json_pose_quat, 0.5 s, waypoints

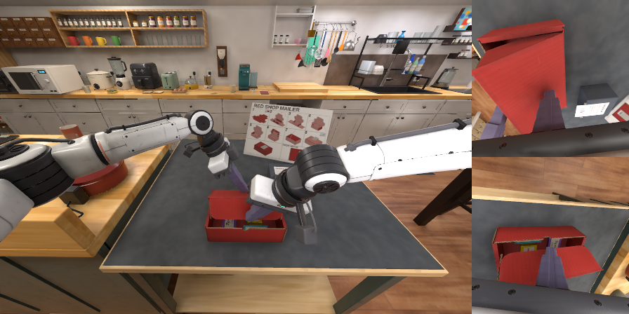R 427 -41 133, 29 35 -89, 3 93 37, 0. L 535 -26 137, 0 -46 -89, 100 -1 1, 0. Base. Head 0 34. Camera 158 0 518, 83 0 -57, 0 -100 0
{"right": {"position": [0.427, -0.041, 0.133], "rotation": [0.142, 0.041, 0.971, 0.186], "gripper": 0.000}, "left": {"position": [0.535, -0.026, 0.137], "rotation": [0.171, 0.692, 0.681, -0.168], "gripper": 0.000}, "base": [0.000, 0.000, 0.000], "head": [-0.001, 0.600]}

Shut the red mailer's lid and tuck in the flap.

{"right": {"position": [0.424, -0.042, 0.116], "rotation": [0.158, 0.049, 0.969, 0.186]}, "left": {"position": [0.525, -0.028, 0.124], "rotation": [0.168, 0.697, 0.676, -0.170]}}
